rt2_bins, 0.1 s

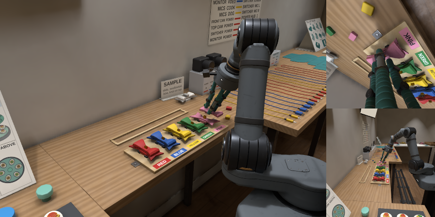R 500 -197 934, 40 1 -92, -92 -2 -40, 26. Base. Camera -52 613 1383, 65 -63 -43, -69 -72 0

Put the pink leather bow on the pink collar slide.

0 128 128 128 128 128 128 213 128 128 128
